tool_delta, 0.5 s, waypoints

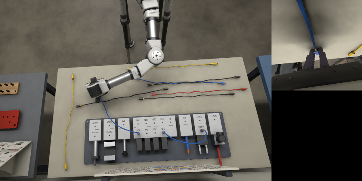R -294 1094 443, -20 82 54, -94 0 -34, 15. Base. Camera 1110, -4 94 33, 100 4 0

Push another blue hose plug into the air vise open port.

R493501491500503501485 B500500500
